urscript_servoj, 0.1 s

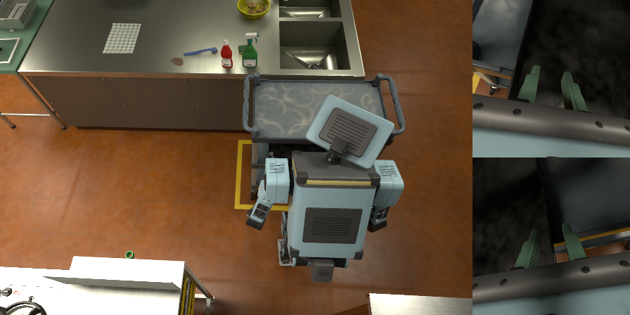R joints 16 12 -20 124 -5 -58 31, 439 -155 631, 71 15 -69, 0 -98 -22, 34. L joints 14 16 -15 125 0 -56 29, 437 196 632, 72 -14 -68, 1 -98 21, 34. Torso joints 319. Base. Camera -583 363 2444, 50 5 -87, 4 -100 -3
servoj([0.2806, 0.2062, -0.3571, 2.1566, -0.0931, -1.0113, 0.5484]) # right
rq_move(175) # right
servoj([0.2454, 0.2719, -0.2680, 2.1816, -0.0007, -0.9836, 0.5122]) # left
rq_move(177) # left
set_torso([0.319])
set_base([0.000, 0.000, 0.0000])

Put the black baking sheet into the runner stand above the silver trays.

servoj([0.4037, 0.1478, -0.3730, 1.9820, -0.1042, -0.9547, 0.5420]) # right
servoj([0.3471, 0.2439, -0.2740, 2.0410, 0.0075, -0.9305, 0.5030]) # left
